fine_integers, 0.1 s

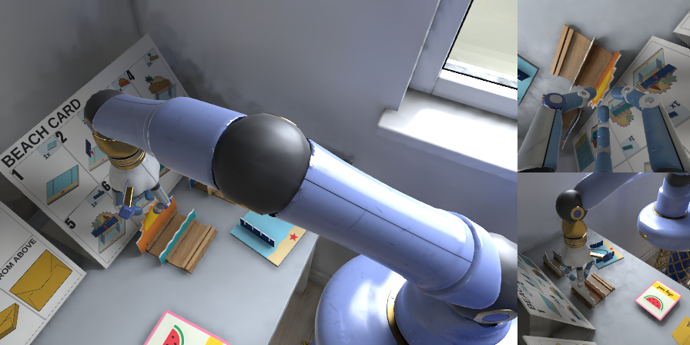R 586 190 111, 1 -1 -100, 95 31 0, 26, tips 0 -21 147, 18 11 147, -18 10 147. Camera 112 352 796, 43 -43 -79, -71 -70 0
58561,19000,11071,18371,25326,-78,2562,0,-2086,14656,1806,1055,14681,-1799,1015,14672

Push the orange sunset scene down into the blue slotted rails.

58535,18929,9519,18366,25321,-53,1795,0,-1667,14456,1242,697,14431,-1235,711,14422
